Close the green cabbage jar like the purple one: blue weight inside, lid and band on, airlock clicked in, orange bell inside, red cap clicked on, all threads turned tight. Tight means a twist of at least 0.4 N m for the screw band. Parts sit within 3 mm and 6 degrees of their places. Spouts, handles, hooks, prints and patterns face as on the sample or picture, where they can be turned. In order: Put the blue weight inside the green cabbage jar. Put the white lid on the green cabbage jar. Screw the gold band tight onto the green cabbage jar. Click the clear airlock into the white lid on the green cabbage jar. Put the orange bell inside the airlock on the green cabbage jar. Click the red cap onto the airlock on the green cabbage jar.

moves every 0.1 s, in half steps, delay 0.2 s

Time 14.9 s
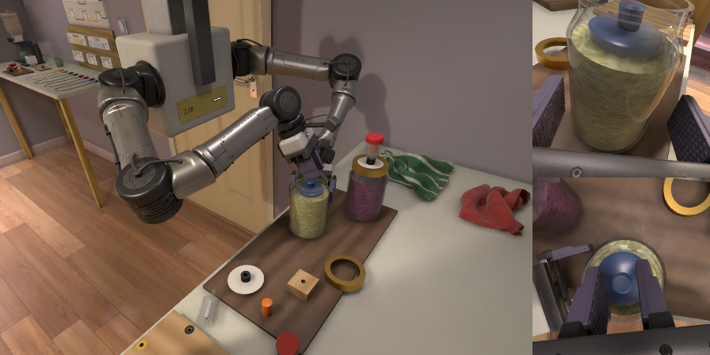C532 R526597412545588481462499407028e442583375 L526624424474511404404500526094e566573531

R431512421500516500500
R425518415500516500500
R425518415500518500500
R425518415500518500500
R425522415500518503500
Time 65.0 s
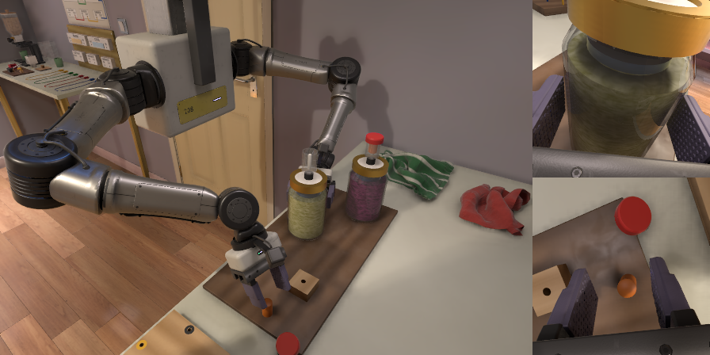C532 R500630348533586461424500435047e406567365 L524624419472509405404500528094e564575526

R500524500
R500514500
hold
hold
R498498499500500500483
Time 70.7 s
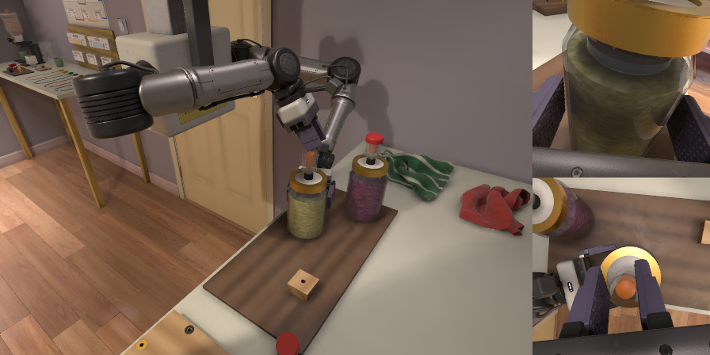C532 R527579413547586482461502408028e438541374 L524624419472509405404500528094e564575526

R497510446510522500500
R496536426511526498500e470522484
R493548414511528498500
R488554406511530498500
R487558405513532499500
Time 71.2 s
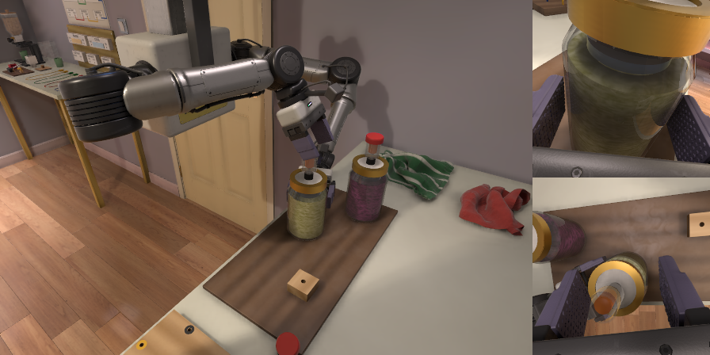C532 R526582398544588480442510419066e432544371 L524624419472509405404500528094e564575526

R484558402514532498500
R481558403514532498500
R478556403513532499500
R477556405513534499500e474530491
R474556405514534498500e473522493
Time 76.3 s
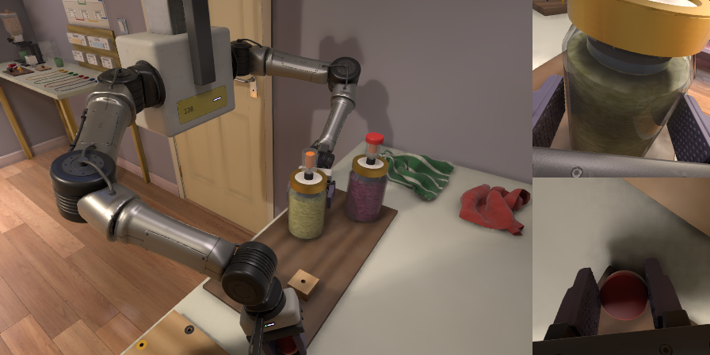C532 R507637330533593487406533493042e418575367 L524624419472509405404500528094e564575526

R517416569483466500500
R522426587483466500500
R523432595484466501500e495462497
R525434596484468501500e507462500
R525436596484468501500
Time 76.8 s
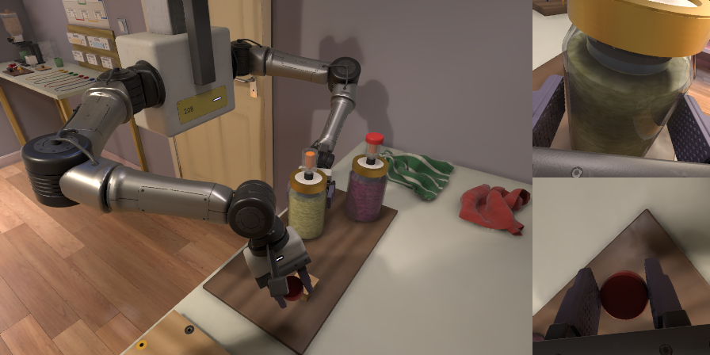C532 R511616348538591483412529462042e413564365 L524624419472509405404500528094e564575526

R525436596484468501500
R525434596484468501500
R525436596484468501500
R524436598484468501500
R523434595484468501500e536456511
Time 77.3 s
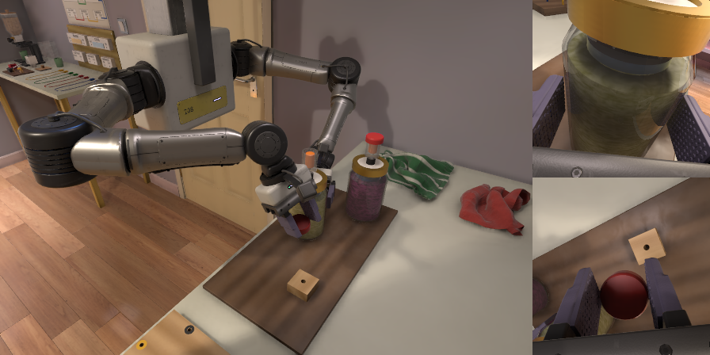C532 R517599373542589481427520435042e418556366 L524624419472509405404500528094e564575526

R525434596484468501500e540452513
R525436596484468501500
R524438598484468501500
R523440592484468501500
R521446584484472501500
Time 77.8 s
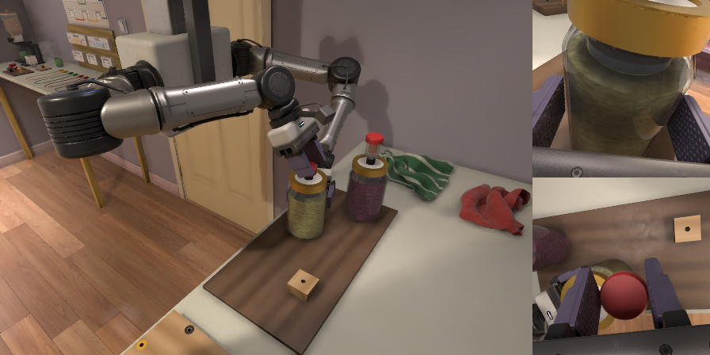C532 R523582398547586481449508414042e429545370 L524624419472509405404500528094e564575526

R517474566487478501500
R511504547493484500500
R505524523e514502505
R503530507500496500500
R500520500
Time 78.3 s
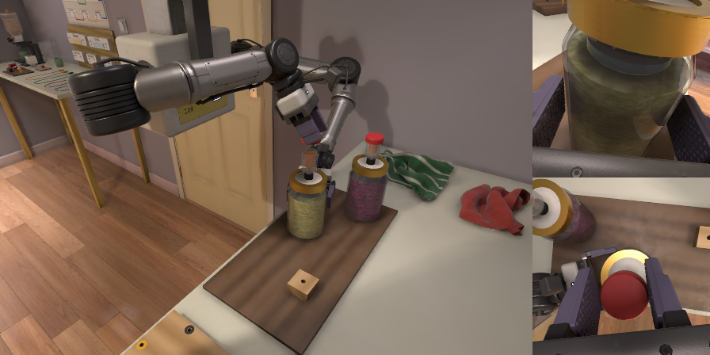C532 R527578413550585481465500406042e438540374 L524624419472509405404500528094e564575526

R500510500500500500500
R500500500
hold
R500500500500500500490
R500506500500500503500
R498512499501500506500
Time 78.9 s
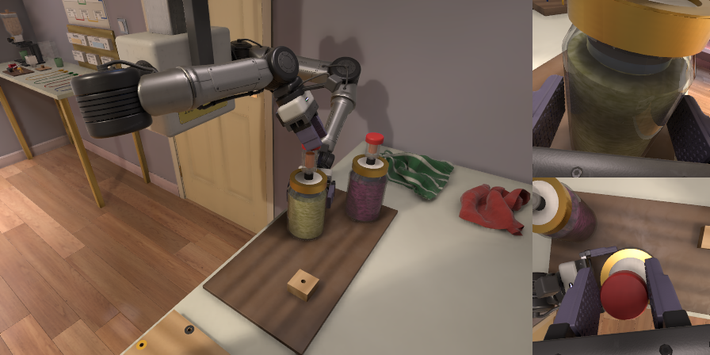C532 R527580413550585481466500406042e438541374 L524624419472509405404500528094e564575526

R498516499503500507500
R500518500
R500518500500500503500
R500516500
R500518500
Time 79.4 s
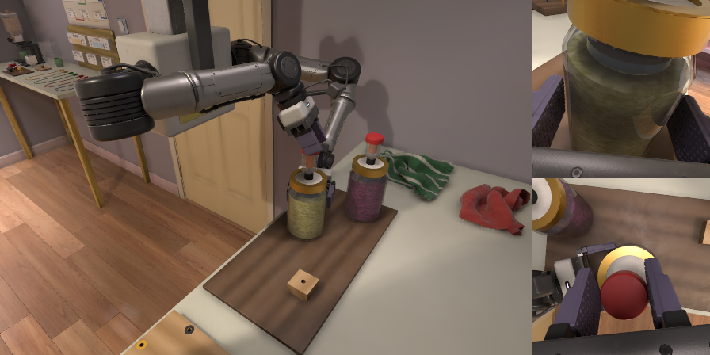C532 R527584413547587482466500406042e439543374 L524624419472509405404500528094e564575526

R499518502
R496522502
R495526504
R495528504
R495530504
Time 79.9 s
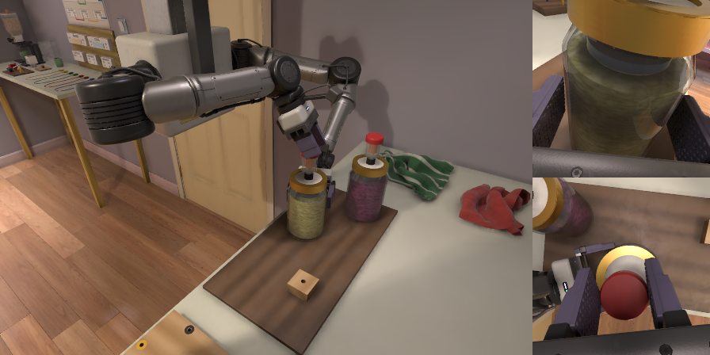C532 R527586413548586482466500406042e439544374 L524624419472509405404500529094e564575526

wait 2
R495534504502500504500
R495538504
R494540505
R494534505
hold
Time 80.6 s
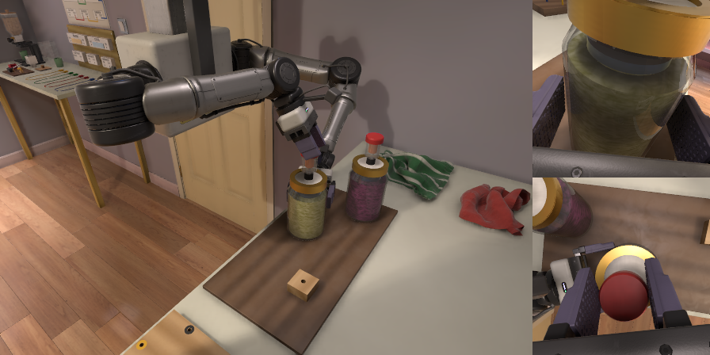C532 R527587413548586482466500406042e438545373 L524624419471509405404500529094e564575526

hold
R496520502
R499510502
R499502502
R500498500
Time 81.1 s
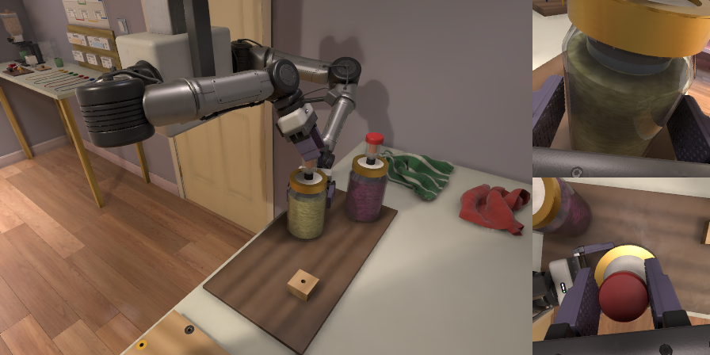C532 R527587413547586482466499406042e439545373 L524624419471509405404500529094e564575526

R500496500
hold
hold
R500498500
R500500500500500500510
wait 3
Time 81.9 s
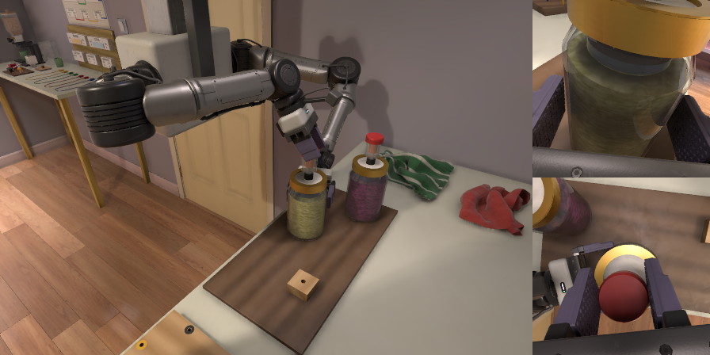C532 R527587413547587482466499406042e439545374 L524624419472509405404500528094e564574526

R500502500
hold
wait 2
R500486500500500500528 L505500511
R497470500e497476505 L507498525
R485452507 L513496544
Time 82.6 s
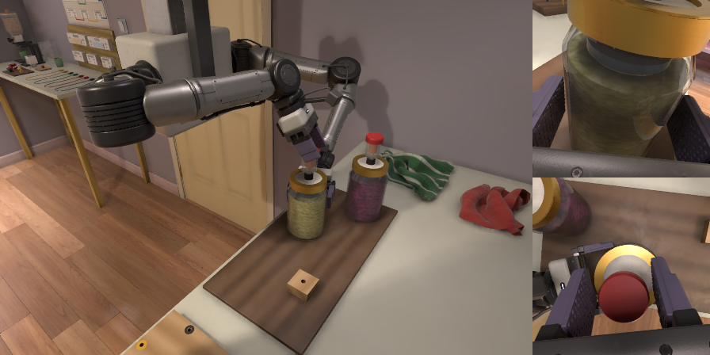C532 R527587413547587482466499406052e439545374 L524624419472509405404500528094e564575526

R466446513 L515494558
R442450523 L518494564e513486558
R427462527 L516494560e511484557
R437476524 L512494548e507494549
R458486514 L508498533e504506542
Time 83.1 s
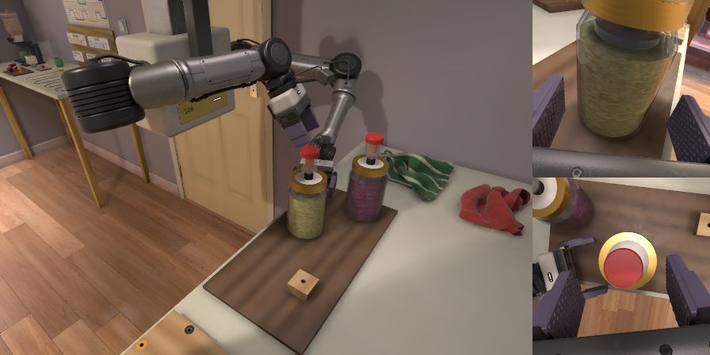C532 R518575417547587482466500406080e432537373 L528623432472509404404500528094e567572540

R480494508 L504498518
hold
hold
hold
hold
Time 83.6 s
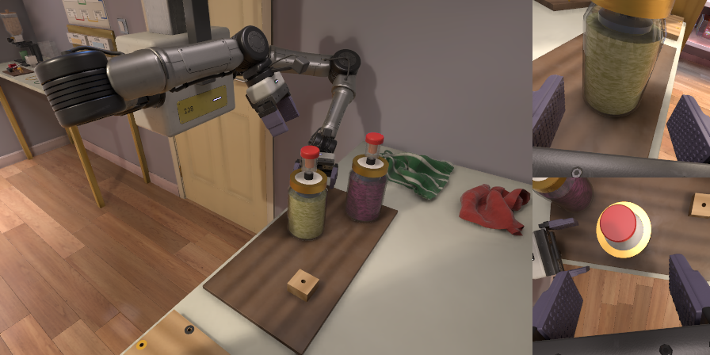C532 R510572419547587482466500406080e428535372 L530622438472509405404500528094e568572545

hold
hold
hold
hold
hold
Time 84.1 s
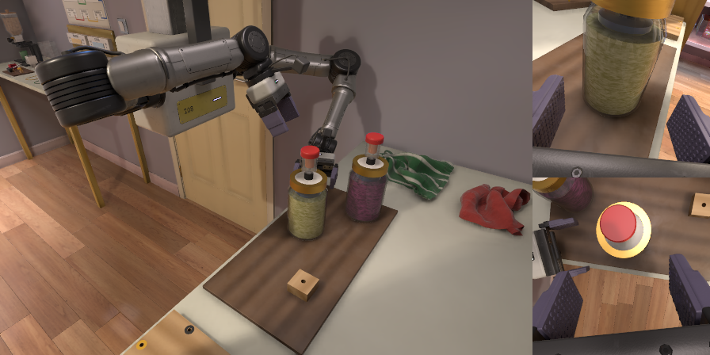C532 R510572419547587482466500406080e428535372 L530622438472509405404500528094e568572545

hold
hold
hold
hold
hold
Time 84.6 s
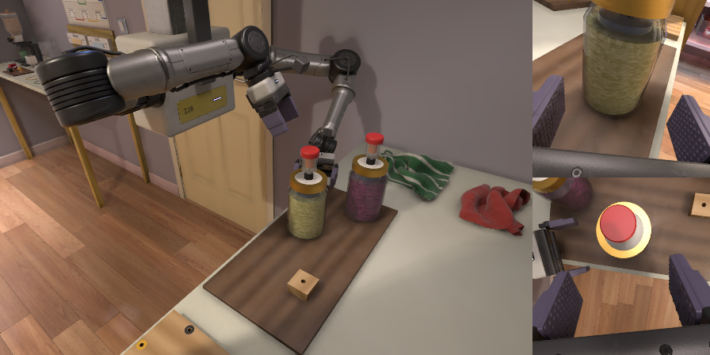C532 R510572419547587482466500406080e428535372 L530622438472509405404500528094e568572545

done
